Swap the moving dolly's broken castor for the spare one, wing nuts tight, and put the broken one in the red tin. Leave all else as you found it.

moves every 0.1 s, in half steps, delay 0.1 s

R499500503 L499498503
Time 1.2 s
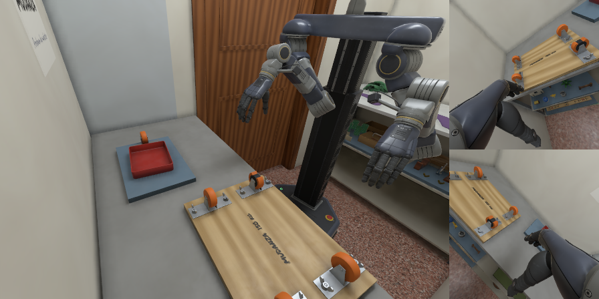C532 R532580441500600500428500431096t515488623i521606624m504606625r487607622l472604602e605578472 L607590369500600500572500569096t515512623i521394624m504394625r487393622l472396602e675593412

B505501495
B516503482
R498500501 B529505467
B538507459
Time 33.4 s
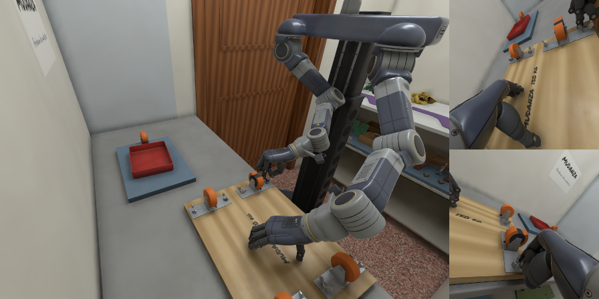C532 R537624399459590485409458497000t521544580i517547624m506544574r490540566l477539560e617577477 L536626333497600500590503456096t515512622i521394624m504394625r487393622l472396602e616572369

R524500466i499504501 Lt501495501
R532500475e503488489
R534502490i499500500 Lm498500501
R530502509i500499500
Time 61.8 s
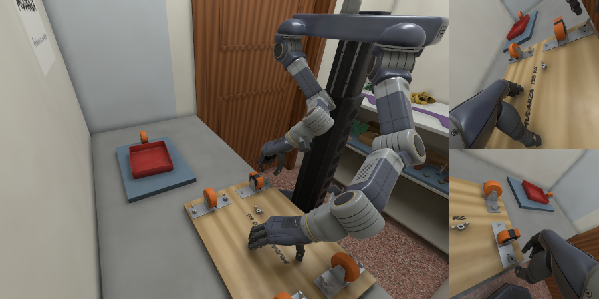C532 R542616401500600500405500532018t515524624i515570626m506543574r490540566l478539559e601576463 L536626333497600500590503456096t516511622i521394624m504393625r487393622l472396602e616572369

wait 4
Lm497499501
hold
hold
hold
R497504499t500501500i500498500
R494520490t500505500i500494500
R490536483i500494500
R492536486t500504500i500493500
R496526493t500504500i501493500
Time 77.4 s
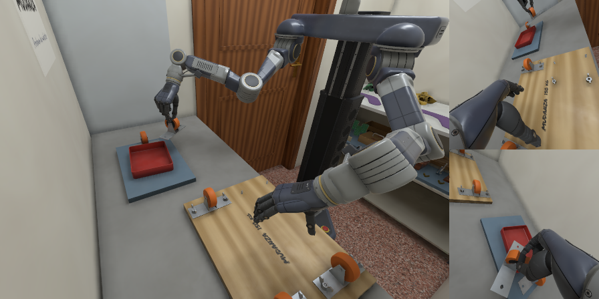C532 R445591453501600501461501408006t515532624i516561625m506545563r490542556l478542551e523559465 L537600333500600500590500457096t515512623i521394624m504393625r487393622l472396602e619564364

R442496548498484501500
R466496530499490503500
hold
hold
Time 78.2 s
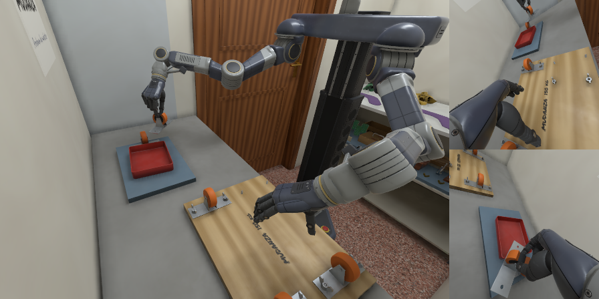C532 R431590463500600500473500404006t515532624i516561625m506545563r490542556l478542551e509552479 L537600333500600500590500457096t515512623i521394624m504393625r487393622l472396602e619564364

hold
hold
hold
B502499503
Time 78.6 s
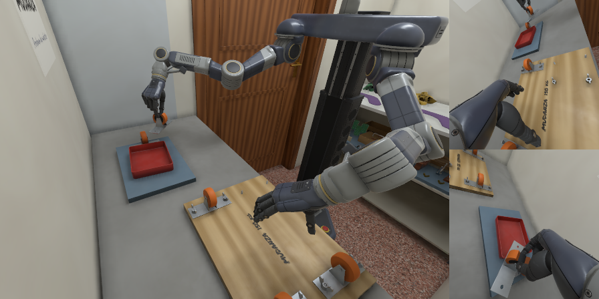C532 R432591463500600500473500404006t515532624i516561625m506545563r490542556l478542551e509552479 L537599333500600500590500457096t515512623i521394624m504393625r487393622l472396602e619564364

B507495516
B515491534
B522487547
Rt506539480r500501499 B524486549
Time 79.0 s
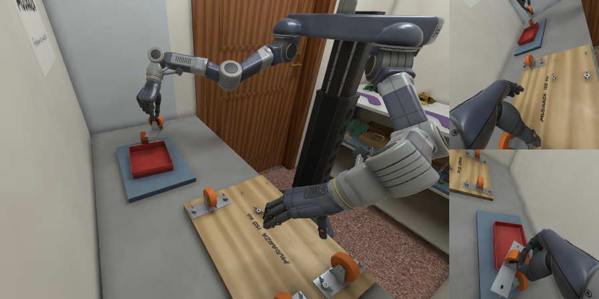C532 R429590450500600500480500402006t515532624i516561625m506545563r490542556l478542551e506552473 L543599327500600499593500463096t515512623i521394624m504393625r487393622l472396602e621564364

B520488542
B513493526
hold
hold
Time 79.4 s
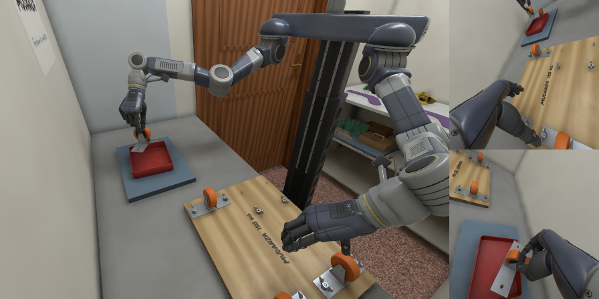C532 R424591428500600500491500400006t515532624i516561625m506545563r490543556l478542551e498552458 L550600319500600500596500473096t515512623i521394624m504393625r487393622l472396602e626564364

hold
hold
hold
hold
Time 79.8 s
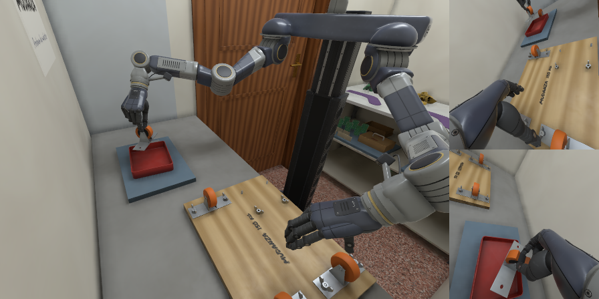C532 R425590429500600500490500400006t515532624i516561625m506545563r490543556l478542551e498552458 L552599319500600500596500473096t515512623i521394624m504393625r487393622l472396602e626564364

hold
hold
hold
hold
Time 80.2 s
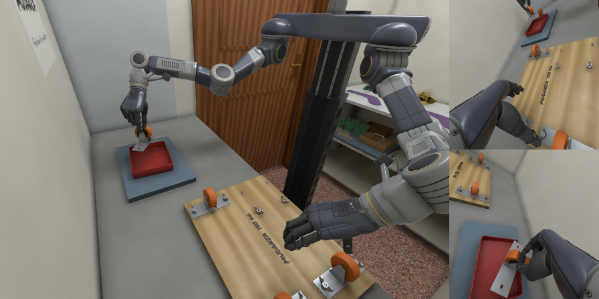C532 R425590429500600500490500400006t515532624i516561625m506545563r490543556l478542551e498552458 L551599319500600500596500473096t515512623i521394624m504393625r487393622l472396602e626564364

R507520501
R511542499
R515562498
R513572499500502500500
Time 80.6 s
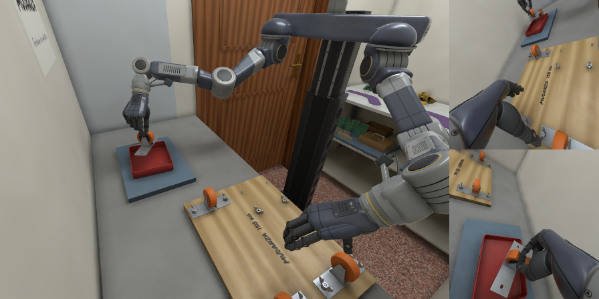C532 R426599429500600500490500400006t515532624i516561625m506545563r490543556l478542551e501557458 L551599319500600500596500473096t515512623i521394624m504393625r487393622l472396602e626564364

R509568500
R505554502
R502534503
R501520502
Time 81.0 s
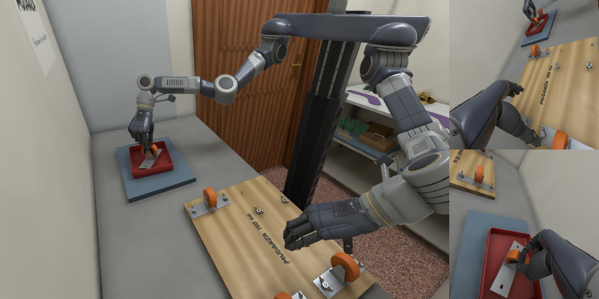C532 R427612428500600500490500401006t515532624i516561625m506545563r490543556l478542551e502563460 L551599319500600500596500473096t515512623i521394624m504393625r487393622l472396602e626564364

R501506502
hold
hold
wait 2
R503500501t505531487i506470486
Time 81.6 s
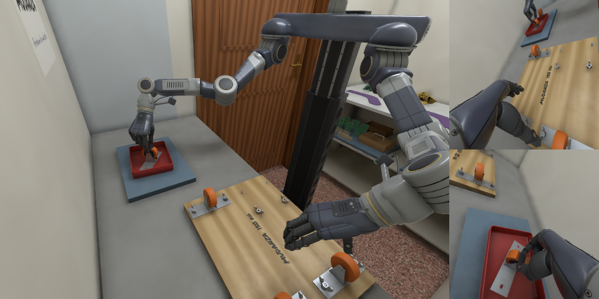C532 R427613428500600500489500401007t515531624i515561625m506545563r490543556l478542551e502563460 L551599319500600500596500473096t515512623i521394624m504393625r487393622l472396602e626564364

Rt501511497i501489497
Rt500499500i500501500
Rt500498500i500502500
Rt500497500i500503500
Rt500497500i500504500
Rt500488500i500513500m500499505r500498504l501498503
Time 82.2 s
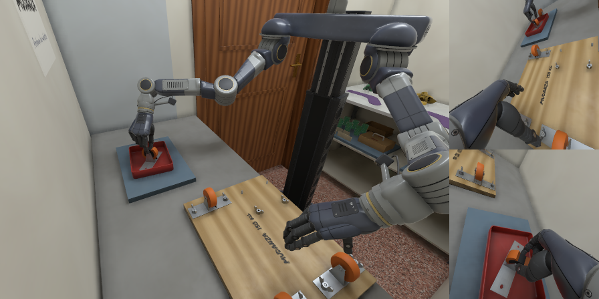C532 R427613428500600500490500401012t515528625i515565626m506545563r490543556l478542551e502563460 L551599319500600500596500473096t515512623i521394624m504393625r487393622l472396602e626564364

Rt500488500i500514500m500499504r500499503l501497504
Rt500491500i500509500m500499508r500498507l500498504
Rt500497500i500502500m500499507r500499504
Rm500500506l500500502
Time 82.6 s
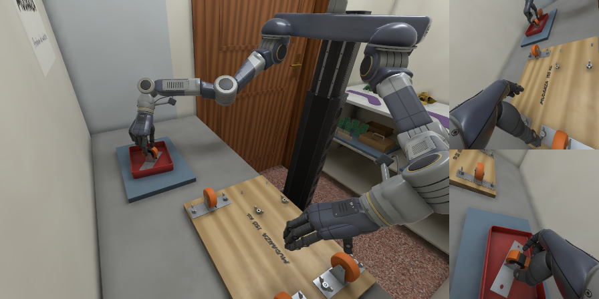C532 R427613428500600500490500401028t515517625i515577626m506543571r490540562l478540555e502563460 L551599319500600500596500473096t515512623i521394624m504393625r487393622l472396602e626564364

Rr500500502
Rm500500502r500500502l501500502
R501496502r500500502
R502488503r500500502l500500502
R500466504r500500502l500500502
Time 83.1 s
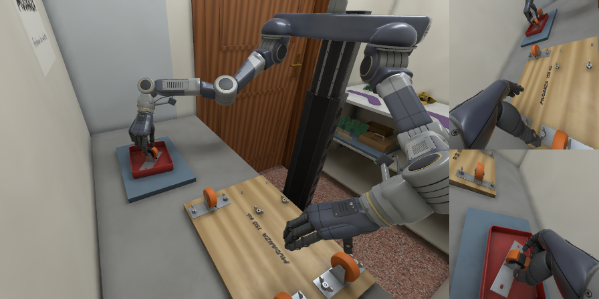C532 R427613428500600500490500401028t515517625i515576626m506543574r490540564l479540557e502563460 L551599319500600500596500473096t515512623i521394624m504393625r487393622l472396602e626564364

R498448508498502501500e496476489
R491452521500514500500e499480489
R484470534500528500500
R479486541500536500500l501499501
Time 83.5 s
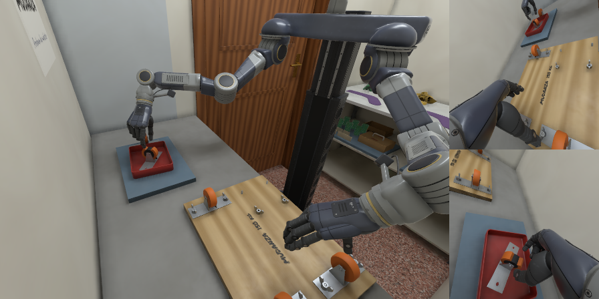C532 R426605430500600500485500401028t515517625i515576626m506543574r490540566l478540559e502560458 L551599319500600500596500473096t515512623i521394624m504393625r487393622l472396602e626564364

R479498544500538500500
R477502545500538500500
R475500546500536500500
R475500546500536500500
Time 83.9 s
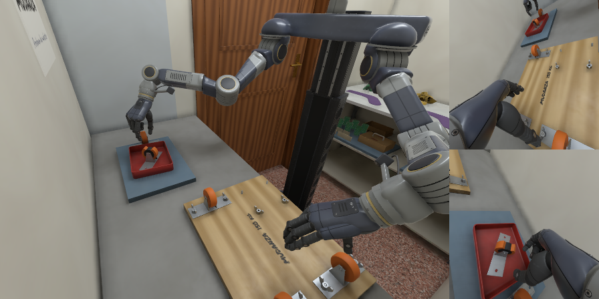C532 R421603439500600500458500409028t515517625i515576626m506543574r490540566l479539560e504562458 L551599319500600500596500473096t515512623i521394624m504393625r487393622l472396602e626564364

R478500547500538500500
R478500547500538500500
R477500545501536502500
R477500545503536501500e500498500
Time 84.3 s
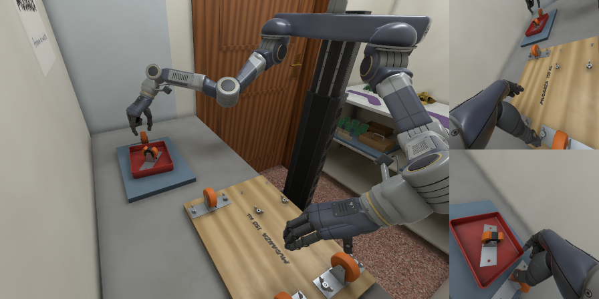C532 R415603450500600499432500427028t515517625i515576626m506543574r490540566l479539560e505564459 L551599319500600500596500473096t515512623i521394624m504393625r487393622l472396602e626564364

R478500542500536500500
R480500538500532500500
R484500534500526500500
R492500518501516502500
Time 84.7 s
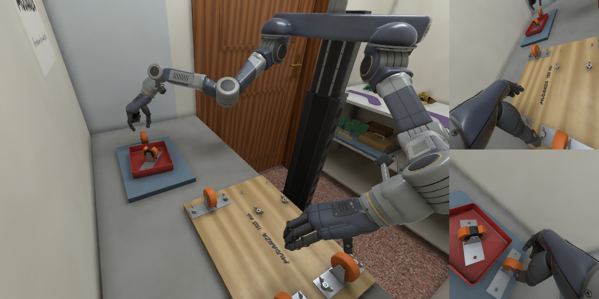C532 R410604458500600500417500445028t515517625i515576626m506543574r490540566l479539560e504564459 L551599319500600500596500473096t515512623i521394624m504393625r487393622l472396602e626564364

hold
R503498501
hold
hold
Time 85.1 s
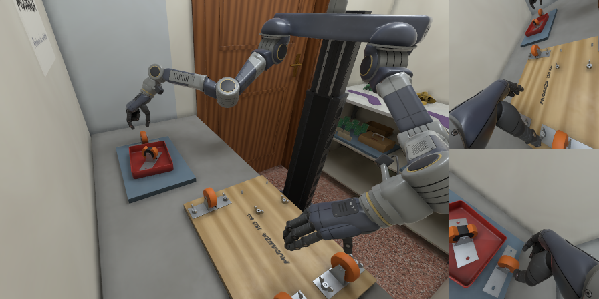C532 R409604460500600500413500451028t515517625i515576626m506543574r490540566l479539560e504565459 L551599319500600500596500473096t515512623i521394624m504393625r487393622l472396602e626564364

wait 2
R504498503
hold
R504498503
hold
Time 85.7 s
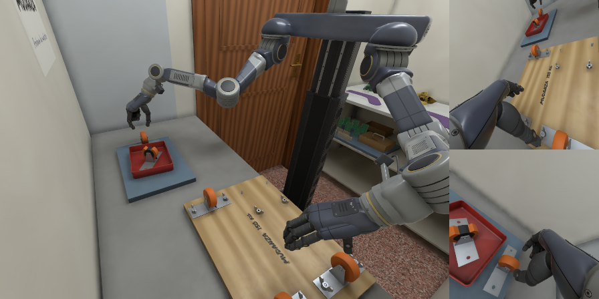C532 R410604461499600500413500451028t515517625i515576626m506543574r490540566l479539560e505565459 L551599319500600500596500473096t515512623i521394624m504393625r487393622l472396602e626564364

hold
R507516501t500506500i500495500
R511532499499498498500
R511538499i500494500
R505534502t500505500i500494500
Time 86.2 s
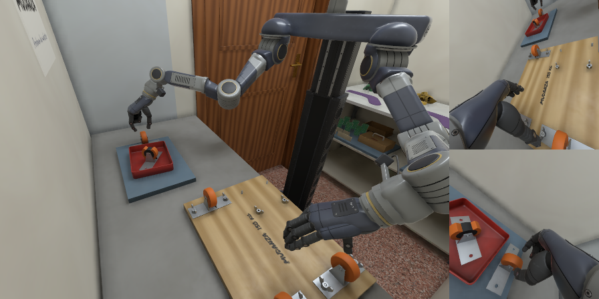C532 R411608460500600500413500450021t515521625i515572626m506543574r490540566l479539560e506568459 L551599319500600500596500473096t515512623i521394624m504393625r487393622l472396602e626564364

R503528501t500505500i500494500
R503518501t500505500i500494500
R501510502t500505500i500494500
R501502502t500505500i500494500
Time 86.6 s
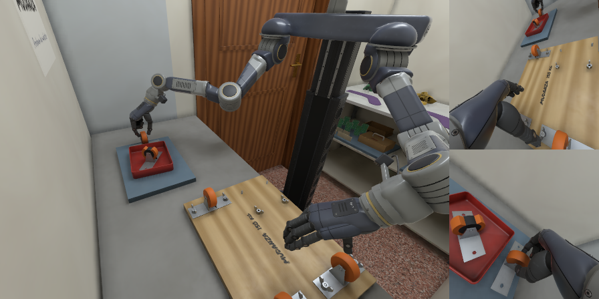C532 R411614460500600500413500450013t515527625i515566626m507543574r490540566l479539560e507569460 L551599319500600500596500473096t515512623i521394624m504393625r487393622l472396602e626564364

Rt500505500
Rt500505499i500499499
Rt501509498i502489497m500500499l500500499
Rt502524491i504474490m500500497r500500497l500500498
Rt504536483i507462480l501500497
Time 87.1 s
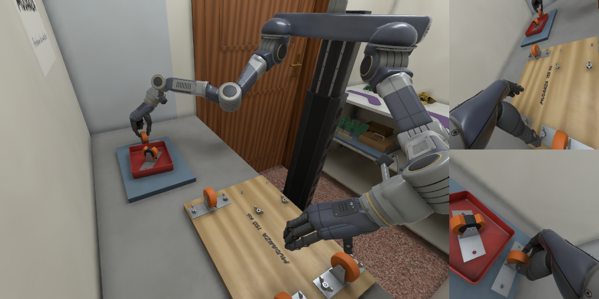C532 R411614460500600500413500450007t515531625i516563626m507543574r490540566l479539559e507570460 L551599319500600500596500473096t515512623i521394624m504393625r487393622l472396602e626564364

Rt505539479i509460477m500500497r500500497
Rt505540479m500500497r500500497l501501497
R503496501m500500497r500500497
R501490502t505539480m500500497l500500498
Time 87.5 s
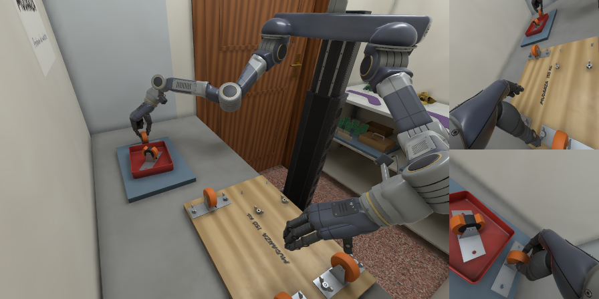C532 R411614460500600500413500450005t515532624i515561625m507544570r490540562l479539556e507570460 L551599319500600500596500473096t515512623i521394624m504393625r487393622l472396602e626564364

R501484502m500500497r500500497l500500498
R503478501e500488491
R517466490i509460477m500500497r500501497l500501498e512488480
R536452478
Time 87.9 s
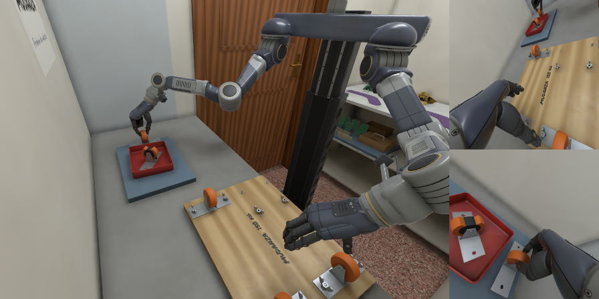C532 R412611460500600500413500450005t515532624i515561626m507544567r490540559l479540554e508568458 L551599319500600500596500473096t515512623i521394624m504393625r487393622l472396602e626564364

R552436466m500500497l500501498
R565428460
R573432455m500501498r500501499l500501499
R578444452e560496460
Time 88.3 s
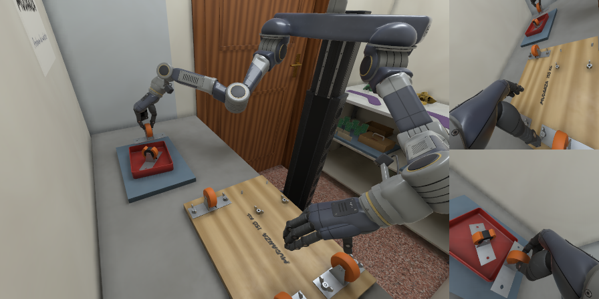C532 R424597452500600500413500450005t515532624i515561626m507544564r490541557l479541552e518568450 L551599319500600500596500473096t515512623i521394624m504393625r487393622l472396602e626564364

R585464446500498500500e569502464
R590480443500496500500r499501499e577512473
R592492442501494497500e580518483
R592496442501494497500e579520490
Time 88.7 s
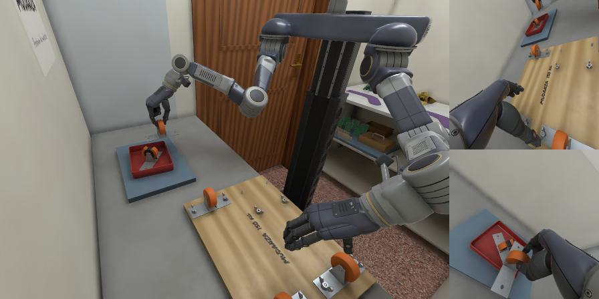C532 R440591441499600500414499449005t515532624i515561626m507545563r490542557l478541551e531569444 L551599319500600500596500473096t515512623i521394624m504393625r487393622l472396602e626564364

R592498442e582520496
R592498442500496500500e582518503
R592498442500494500500e579516506
R592498442499494498500e575514511
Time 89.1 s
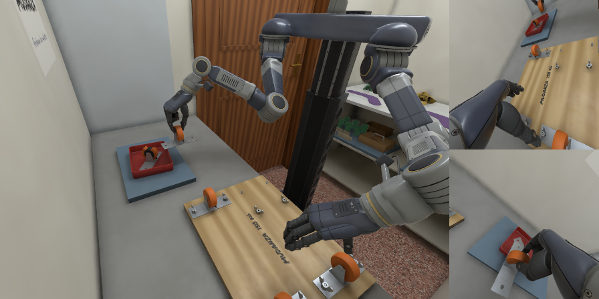C532 R463591426499600500416499446005t515532624i515561626m507545563r490542556l478541551e554575444 L551599319500600500596500473096t515512623i521394624m504393625r487393622l472396602e626564364

R590498443499496498500e570512514
R590498443500496500500e567508518
R590498443502494499500e563506518
R591498445e556504519
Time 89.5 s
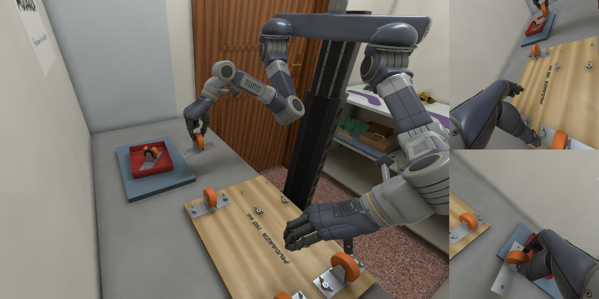C532 R483591413499600500418499443005t515532624i515561626m507545563r490542556l478541551e569577449 L551599319500600500596500473096t515512623i521394624m504393625r487393622l472396602e626564364

R591498445499496498500e553504521
R590496443499494498500e547500519
R590498443500494500500e542496518
R592498442500496500500e539494517
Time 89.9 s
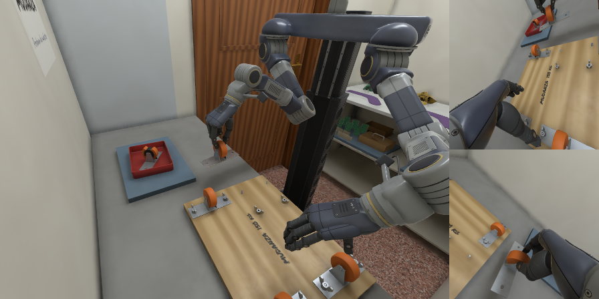C532 R503591400500600500420500440005t515532624i515561626m507545563r490542556l478541551e581578454 L551599319500600500596500473096t515512623i521394624m504393625r487393622l472396602e626564364

R592496442499496498500e535492513
R588496444499494498500e530490509
R577498453e524490505
R564498462500496500500e518490504
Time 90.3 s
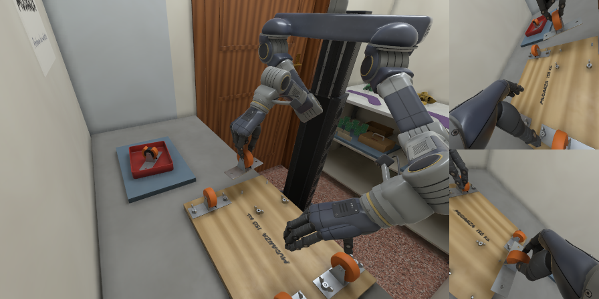C532 R523591387500600500422500437005t515532624i515561626m507545563r490542556l478541551e588576456 L551600319500600500596500473096t515512623i521394624m504393625r487393622l472396602e626564364

R537496480e511492499
hold
hold
hold
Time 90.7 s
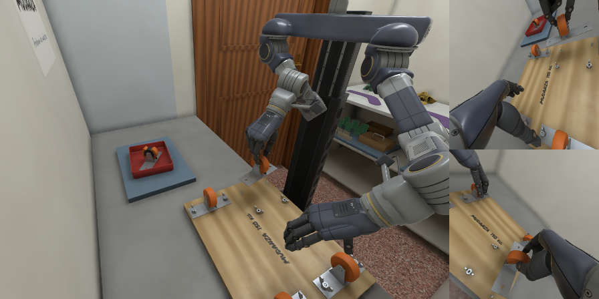C532 R529591383500600500423500436005t515532624i515561626m507545563r490542556l478541551e589576456 L551599319500600500596500473096t515512623i521394624m504393625r487393622l472396602e626564364

R499498503
B499500499
B495504489
B487509472
